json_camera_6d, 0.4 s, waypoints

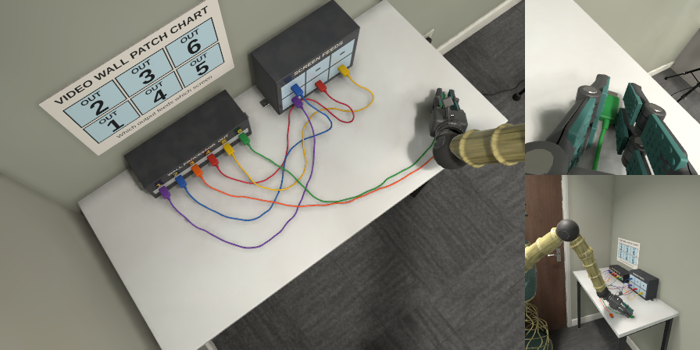R 497 -206 1250, 20 -65 73, 98 15 -14, 19. Base. Camera 1185, -8 -32 -94
{"arm": {"position": [0.497, -0.206, 1.250], "rotation": [0.024, -0.744, -0.668, 0.979, 0.154, -0.136], "gripper": 0.019}, "base": [0.000, 0.000, 0.000]}

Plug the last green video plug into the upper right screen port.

{"arm": {"position": [0.495, -0.208, 1.244], "rotation": [0.020, -0.745, -0.667, 0.980, 0.146, -0.133], "gripper": 0.000}, "base": [0.000, 0.000, 0.000]}
